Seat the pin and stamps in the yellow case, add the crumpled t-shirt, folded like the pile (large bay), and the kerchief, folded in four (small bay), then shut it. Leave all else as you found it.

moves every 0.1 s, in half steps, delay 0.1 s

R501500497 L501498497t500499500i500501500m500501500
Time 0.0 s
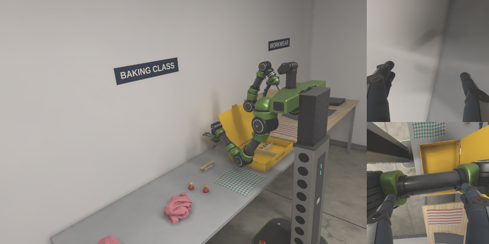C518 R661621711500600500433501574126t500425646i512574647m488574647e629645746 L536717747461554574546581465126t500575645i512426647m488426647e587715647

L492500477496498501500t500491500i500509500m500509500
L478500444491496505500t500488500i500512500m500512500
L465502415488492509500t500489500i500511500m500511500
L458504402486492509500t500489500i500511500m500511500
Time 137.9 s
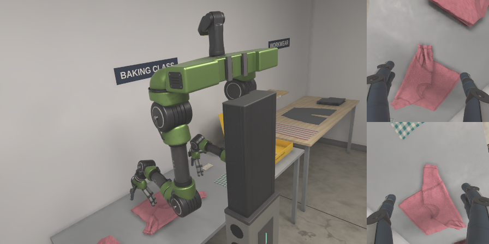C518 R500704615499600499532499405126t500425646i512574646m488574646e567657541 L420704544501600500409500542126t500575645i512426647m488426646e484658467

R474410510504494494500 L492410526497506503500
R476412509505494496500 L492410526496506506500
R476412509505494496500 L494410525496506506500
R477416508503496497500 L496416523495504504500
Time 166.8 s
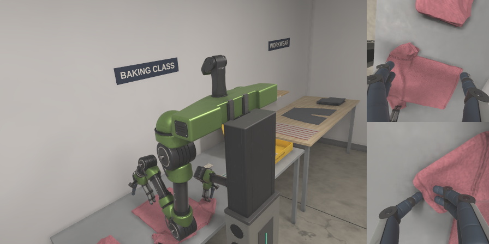C518 R518755598500600500436500423019t500482646i512517646m488519646e577695535 L423699539496600497419499559126t500575646i512426646m488426646e478697475

R498500494t500505500i500495500m500496500 L501498497
R498500494t500505500i500495500m500496500
R498500494t500505500i500495500m500496500
Rt500505500i500495500m500496500
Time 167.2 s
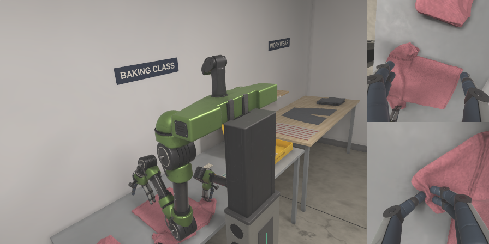C518 R517755597500600500436500423008t500488646i512512646m488514646e577695536 L423699539496600497419499559126t500575646i512426646m488426646e478697475

Rt500505500i500495500m500496500
Rt500505500i500495500m500496500
Rt500505500i500495500m500496500
Rt500506500i500495500m500496501
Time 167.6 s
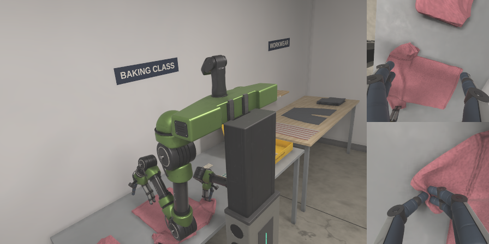C518 R517755597500600500436500423000t500493646i512508647m488510646e577695536 L423699539496600497419499559126t500575646i512426646m488426646e478697475

Rt500506499i500494499m500496500
Rt500503499i500498499m500495500
Rm500494499
Rm500493499
Rm500493499
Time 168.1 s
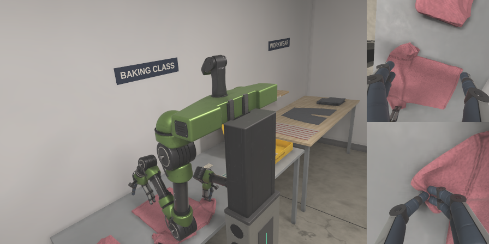C518 R517755597500600500436500423000t500493647i512508647m488507647e577695536 L423699539496600497419499559126t500575646i512426646m488426646e478697475

Rt500510495i500494497m500494497
R499492496503498503500t500519490i500487494m500488493
R498482494506498504500t500526485i500481491m500482490
R495474493506496506500t500526485i500480491m500481490
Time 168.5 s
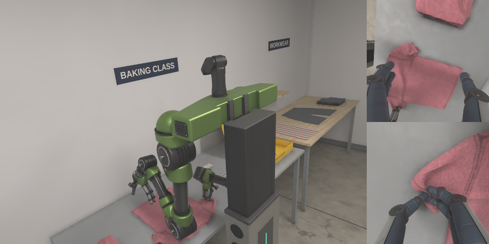C518 R517754597499600501436500423000t500495646i512507647m488505647e578695535 L423699539496600497419499559126t500575646i512426646m488426646e478697475

R495470491509496507500i500480490
R495470491509496507500
R495470491509498507500
hold
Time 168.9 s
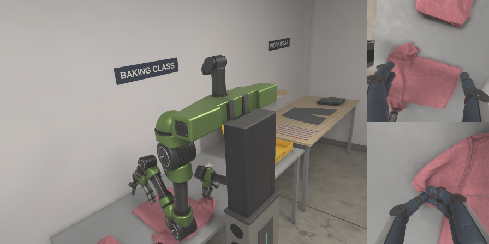C518 R516749596495600506438502422000t500495646i512507647m488505647e581695534 L423699539496600497419499559126t500575646i512426646m488426646e478697475

R499490496
hold
hold
hold
R491486488501498504500 L501498496
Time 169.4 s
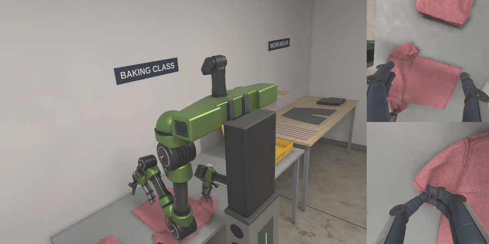C518 R515748595494600507438502422000t500495646i512507647m488505647e582694534 L423699539496600497419499559126t500575646i512426646m488426646e478697475

R484472478503496508500 L498500494
R477464472504496511500 L496500495
R476462470504496511500 L496500495502498499500
R476462470504496511500 L496498495
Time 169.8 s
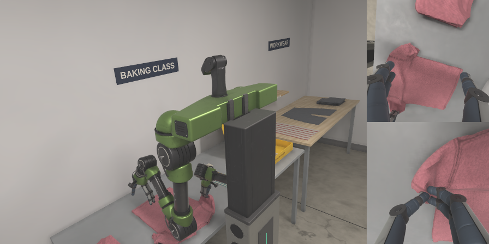C518 R512742591489599509439501420000t500495646i512507647m488505647e585694535 L422699538496600497419499558126t500575646i512426646m488426646e478697475

R474462469504494511500 L498498494
R467466463504494511500 L498498494500498500500
R460472455502494512500 L498498494
R454474451503492514500 L496498495500498500500
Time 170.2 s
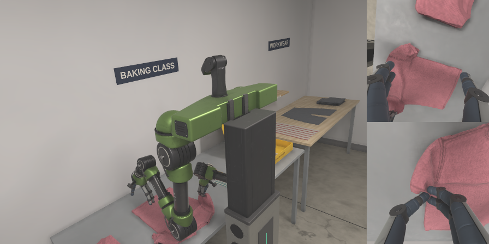C518 R506736585482598511442499418000t500495646i512507647m488505647e587694537 L421699538496600497418499557126t500575646i512426646m488426646e478697475

R452476449501492515500 L496500495
R452476449501492515500 L495500493500498500500
R451478447500494513500
R453492447500496511500 L497498492500498500500
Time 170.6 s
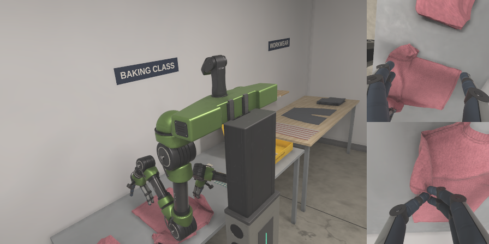C518 R498733578474596512446495416000t500495646i512507647m488505647e586694540 L420699537496600497418499557126t500575646i512426646m488426646e478697475

R451508447 L498498494
R452522449 L498498494502498499500
R449524448497498503500 L496500495
R451526447 L496500495
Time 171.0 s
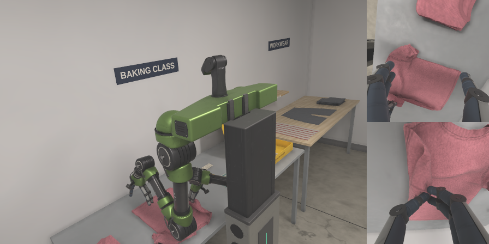C518 R488735568470595511447493415000t500495646i512507647m488505647e580695545 L420699536497600498417499556126t500575646i512426646m488426646e478697475

R454524449 L497500492500498500500
R460528455 L498498494
R467532463499500496500 L498498494500498500500
R471534468498502494500 L496498495500498500500
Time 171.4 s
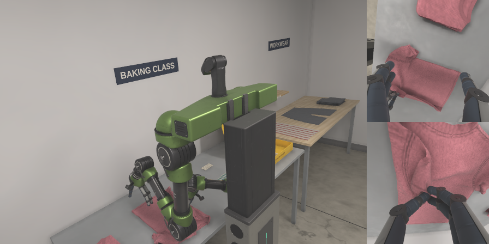C518 R481740560470595510448493415000t500495646i512507647m488505647e573697546 L419699536497600498416499555126t500575646i512426646m488426646e478697475

R472534470497502492500 L496498495
R472534470498502494500 L496498495500498500500
R473534472498502494500 L498500494
R479530476498502494500 L498500494502498499500
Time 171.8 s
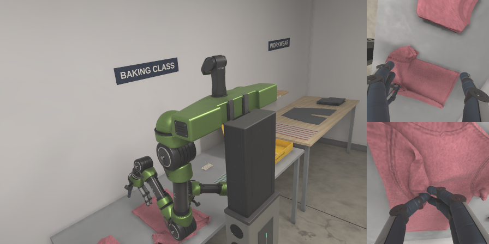C518 R476746555474596510446494416000t500495646i512507647m488505647e566697546 L418699535497600498416499554126t500575646i512426646m488426646e478697475

R483524483495504493500 L498500494
R486522486494504494500 L498498494
R490520489494502494500 L498498494500498500500
R493514492
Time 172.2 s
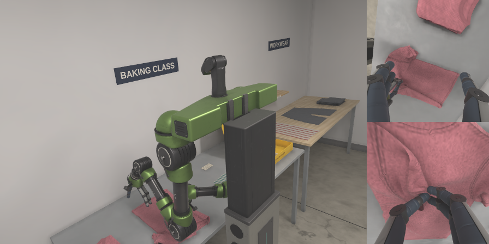C518 R473751552478597507444494417000t500495646i512507647m488505647e560697545 L417699534498600498415499553126t500575646i512426646m488426646e478697475

hold
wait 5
Rt500523486i500482491m500483491
Rt500511492i500492495m500493495
Rt500492498i500507499m500509499
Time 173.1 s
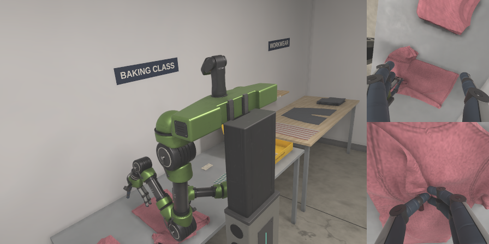C518 R472752552479598507444494417000t500495646i512507647m488505646e559697545 L417699534498600498415499553126t500575646i512426646m488426646e478697475

Rt500483500i500515500m500516500
Rt500480501i500517501m500519501
Rt500486501m500513501
Rt500494500i500505500m500505500
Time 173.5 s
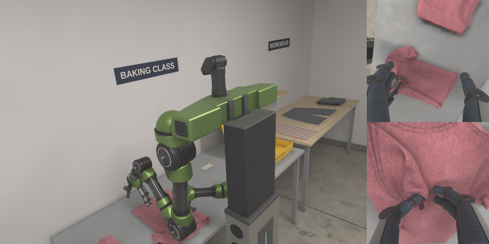C518 R472752552479598507444493417028t500477645i512522647m488522646e559697545 L417699534498600498415499553126t500575646i512426646m488426646e478697475

Rt500499500m500501500
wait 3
R499494498501500502500
R496490495501498504500
R494486494502496506500
R493484492502496506500
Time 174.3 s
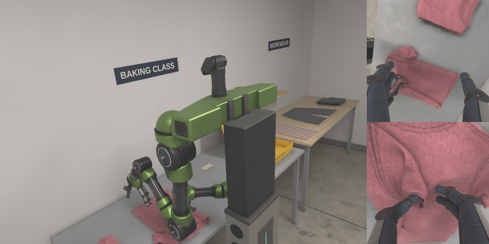C518 R471751551478597507445493417031t500476645i512523647m488523646e559697545 L417699534498600498415499553126t500575646i512426646m488426646e478697475

R493484492504496505500
R490482497504496505500
R485476516
R478470538501496504500
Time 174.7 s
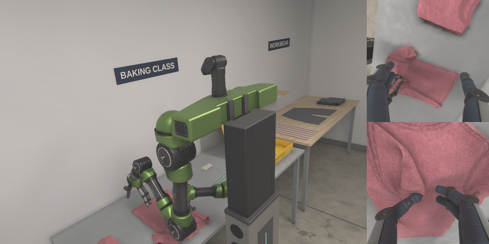C518 R470748550474596508447493415031t500476645i512523647m488523646e559697545 L417699534498600498415499553126t500575646i512426646m488426646e478697475

R472466553501496502500
R470464558502496499500
R468464558502496499500
R470464558502496499500
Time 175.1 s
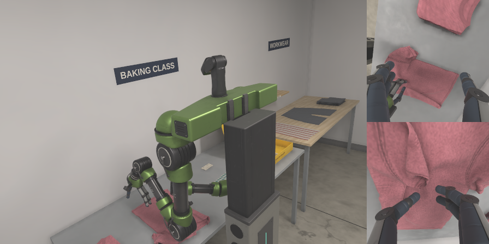C518 R465743558474596508449493414031t500476645i512523647m488523646e556697545 L417699534498600498415499553126t500575646i512426646m488426646e478697475

R470464558503496501500
R471464561502496499500
R472474570501500496500
R475488579499502492500
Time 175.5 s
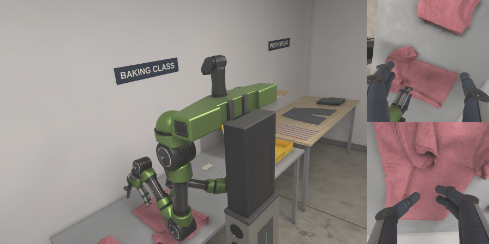C518 R459736570474596508451494413031t500476645i512523647m488523646e548696546 L417699534498600498415499553126t500575646i512426646m488426646e478697475

R476498585497504491500
R476500587496506489500
R476500587496506489500
R476500587496506489500
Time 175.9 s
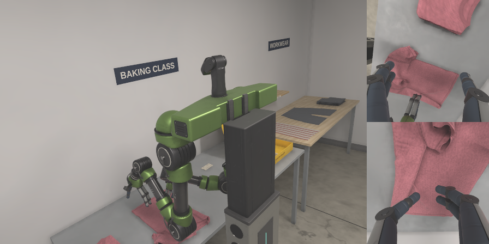C518 R455736583480598506449495414031t500476645i512523647m488523646e541694549 L417699534498600498415499553126t500575646i512426646m488426646e478697475

R478500587498506488500
R478500587498506488500
R476500587498504488500
R476500587496504489500
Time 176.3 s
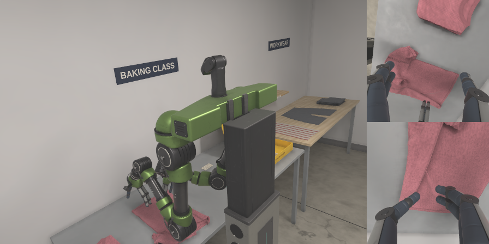C518 R451736598487599504446497416031t500476645i512523647m488523646e530691555 L417699534498600498415499553126t500575646i512426646m488426646e478697475

R476500587496506489500
R477498589496506489500
R479498588496506489500
R479498582496504489500
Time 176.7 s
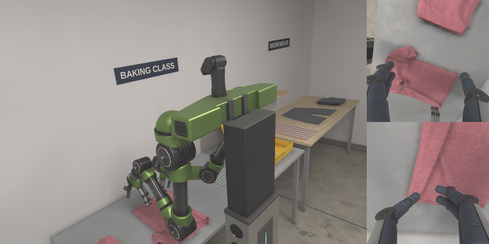C518 R446737616496600501443499418031t500476645i512523647m488523646e515681567 L417699534498600498415499553126t500575646i512426646m488426646e478697475

R486498556497504492500
R495498527
hold
hold
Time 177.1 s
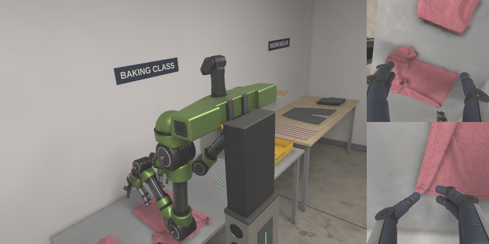C518 R443737625500600499441500419031t500476645i512523647m488523646e510676572 L417699534498600498415499553126t500575646i512426646m488426646e478697474

hold
R499516503502498499500t500504500i500496500m500497500
R494532506t500503500i500498500m500498500
R492544507501496497500t500510497i500492498m500492498
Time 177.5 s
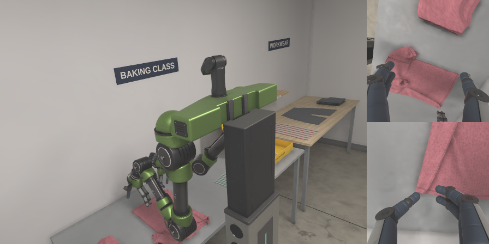C518 R443738625501600500441500419027t500478645i512522647m488522646e509675572 L417699534498600498415499553126t500575646i512426646m488426646e478697475

R492544507502496499500t500502500i500498500m500499500
R494544506502496499500t500508497i500493498m500494498
R494542506502496499500t500497502i500501501m500501501
R497536503
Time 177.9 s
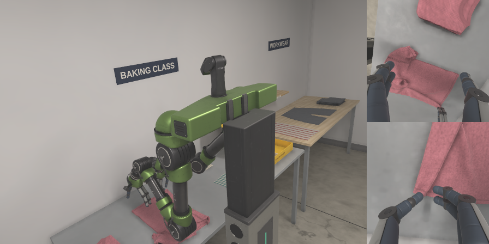C518 R441745626502600501443501418018t500483644i512517646m488518645e507673573 L417699534498600498415499553126t500575646i512426646m488426646e478697475

R499526503
R502520499
R502516499
R504516499
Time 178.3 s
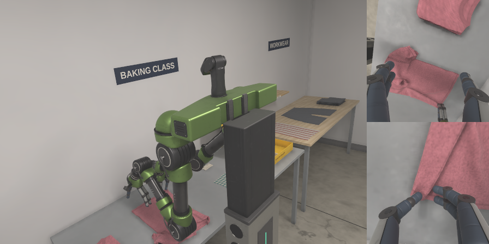C518 R441751627502600501444502417022t500480646i512518647m488519646e504670575 L417699534498600498415499553126t500575646i512426646m488426646e478697474

R502514499
R502510499
hold
R504500499
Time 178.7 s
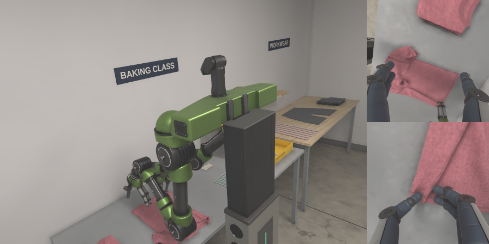C518 R441754627502600501444502417022t500480646i512518647m488519646e503669575 L417699534498600498415499553126t500575646i512426646m488426646e478697474

hold
hold
Rt500505500i500496500m500497500
R501500497t500506500i500495500m500496500
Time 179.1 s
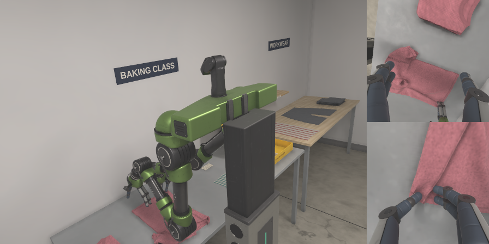C518 R441754627502600501444502417022t500480646i512518647m488519646e503669575 L417699534498600498415499553126t500575646i512426646m488426646e478697474

R501498496t500506500i500495500m500496500
R498498494t500506499i500495500m500496500
Rt500506499i500495500m500496500
R501498496t500506500i500495500m500496500
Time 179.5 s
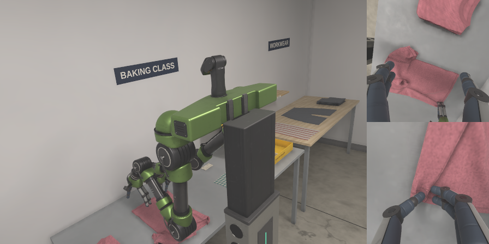C518 R440754626502600501444502417009t500488646i512513647m488514646e502668575 L417699534498600498415499553126t500575646i512426646m488426646e478697475

R501498496i500495500m500496500
R501498496t500504500i500495500m500496500
Rt500505500i500494500m500496500
R501498497t500505500i500494500m500495500
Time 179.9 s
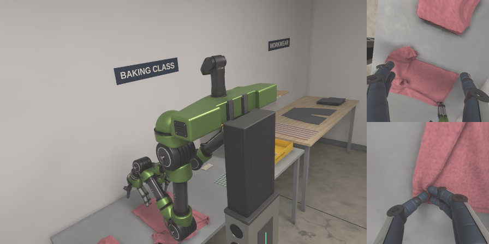C518 R440754626502600501444502417000t500493646i512507647m488510646e502668575 L417699534498600498415499553126t500575646i512426646m488426646e478697474

Rt500505500i500494500m500495500
Rm500495500
Ri500495499m500495500
Rm500494500
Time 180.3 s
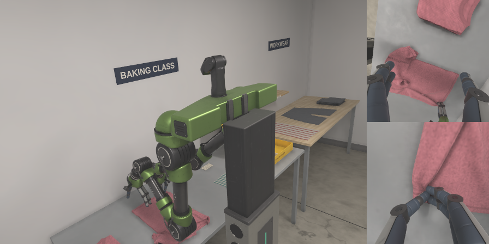C518 R440754626502600501444502417000t500495647i512504648m488506648e502668575 L417699534498600498415499553126t500575646i512426646m488426646e478697474

Rt500512494i500490495m500492496
Rt500520489i500483491m500486492
Rt500526484i500479488m500481489
R504498499
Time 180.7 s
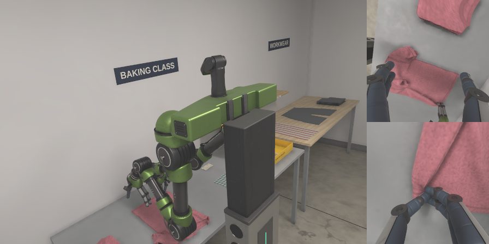C518 R440754626502600501444502417000t500499645i512502647m488503646e502668575 L417699534498600498415499553126t500575646i512426646m488426646e478697474

Rt500522486m500483491
R504498501
hold
hold
R504498499
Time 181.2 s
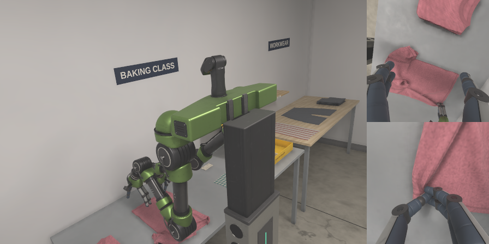C518 R440754626502600501444502417000t500500645i512502647m488503646e502669575 L417699534498600498415499553126t500575646i512426646m488426646e478697475

hold
R501494497501500502500
R498486494499500504500
R495480491498500507500
R495476491499500509500
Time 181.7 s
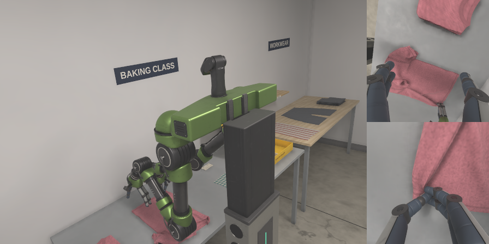C518 R440753625501600501444501417000t500500644i512501647m488503646e504671574 L417699534498600498415499553126t500575646i512426646m488426646e478697475

R495474491500500511500
R495476491500500511500
R495478493
R498488494499500504500
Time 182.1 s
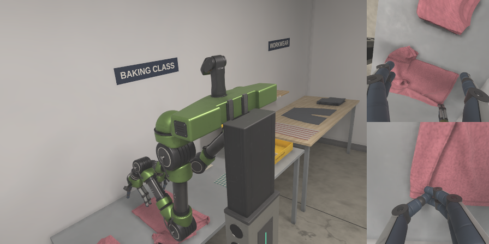C518 R438749624495600501444497417000t500500644i512501647m488503646e508674572 L417699534498600498415499553126t500575646i512426646m488426646e478697475

hold
hold
R502498499t500495501i500503500m500501500
hold
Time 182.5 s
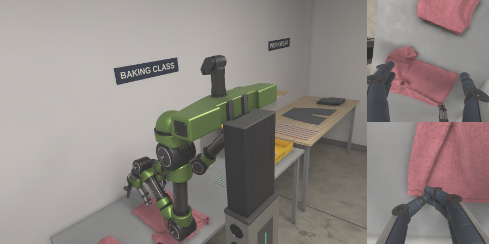C518 R438748624493600500444497417000t500500644i512501647m488503646e508675572 L417699534498600498415499553126t500575646i512426646m488426646e478697475

Rm500501500
Rt500499500i500500499m500499500
Rt500503498i500497498m500496498
Rt500502499i500498499m500497499
Rt500501500i500499500m500499500
Rm500499500
Rt500499500i500500499m500499500
Ri500501500m500500499
hold
Rt500501500i500499500m500499500
Rt500501499m500498499
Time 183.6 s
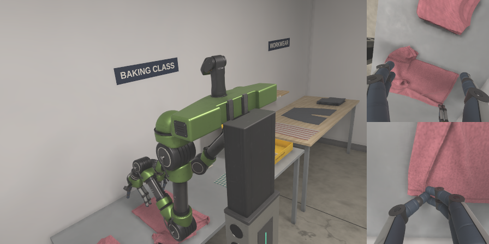C518 R438748624493600500444497417000t500496644i512503646m488504646e508675572 L417699534498600498415499553126t500575646i512426646m488426646e478697475

hold
Rt500500499m500499500
Rt500501500m500499500
Ri500499499
R510502505501502496500
R525510516500506487500t500501500
R531516521499506485500i500499500
R525516516i500499500
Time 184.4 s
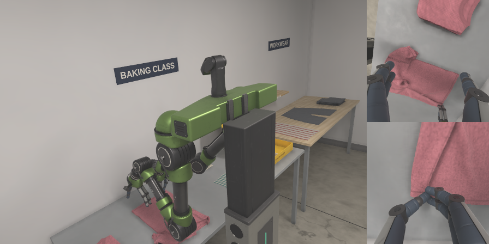C518 R441749626499600500442499419000t500496645i512503646m488504646e506673574 L417699534498600498415499553126t500575646i512426646m488426646e478697475

R515516507t500500499i500500499
R507512502500502500500i500500499
R504512501
R504510501t500501500i500499500
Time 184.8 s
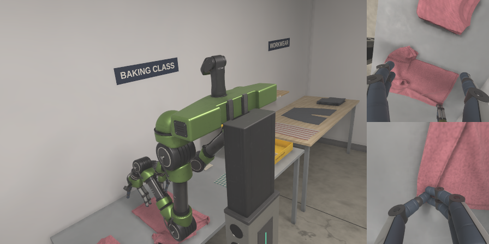C518 R442752627500600500441500419000t500496644i512504646m488504646e506672574 L417699534498600498415499553126t500575646i512426646m488426646e478697475

R504508499t500506500i500495500m500498499
Rt500513495i500489497m500492496
R502500499t500520490i500483493m500486493
Rt500523486i500480489m500483490
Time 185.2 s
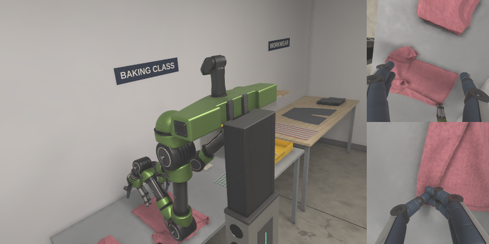C518 R443754627500600500441500419000t500498645i512502647m488503646e505671575 L417699534498600498415499553126t500575646i512426646m488426646e478697474

R502498499m500483491
Rt500521487
Ri500481490
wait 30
R498498494500502500500
R492498490500504500500
R487498488500504500500
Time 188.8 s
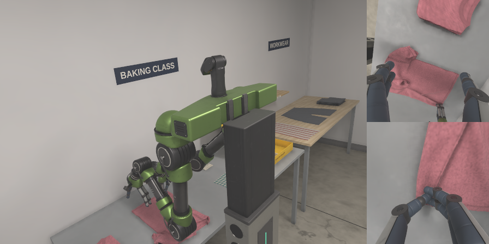C518 R442754627500600500440500420000t500501644i512501646m488502646e505671575 L417699534498600498415499553126t500575646i512426646m488426646e478697475

R486498486500506500500
R487498488500506500500
R487498488500506500500
R487496488500506500500
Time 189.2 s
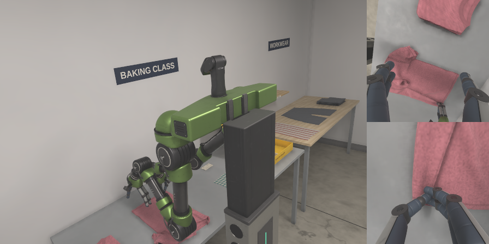C518 R439754624501600500437500422000t500501644i512501646m488502646e501667575 L417699534498600498415499553126t500575646i512426646m488426646e478697474

R487496488
R492498490500504500500
R498498494
hold
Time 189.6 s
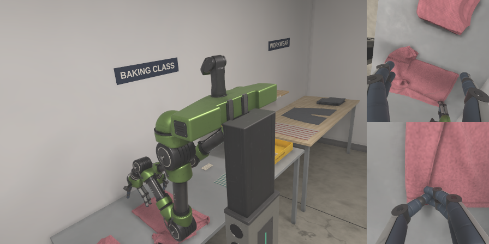C518 R437754623501600500436500424000t500501644i512501646m488502646e497663576 L417699534498600498415499553126t500575646i512426646m488426646e478697474

hold
hold
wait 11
R508488499500492500500
R515478501500484500500
